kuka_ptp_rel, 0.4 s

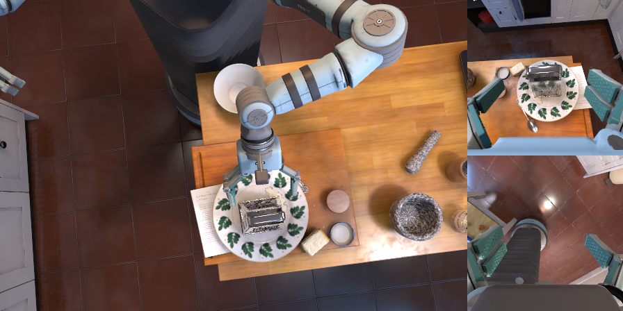R joints 69 0 46 0 -115 0, 553 -212 1126, 0 0 -100, 0 -100 0, 120. L joints -2 110 122 -119 73 85, 395 508 1242, 46 50 -73, 69 -72 -6, 120. Torso joints 489. Camera 441 465 2083, -9 -7 -99, -61 79 0

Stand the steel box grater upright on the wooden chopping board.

R: PTP_REL {A1 -0.06, A2 0.13, A3 0.10, A4 0.10, A5 -0.04, A6 -0.08}
L: PTP_REL {A1 -3.69, A2 -2.47, A3 -1.00, A4 -5.51, A5 -1.21, A6 5.54}
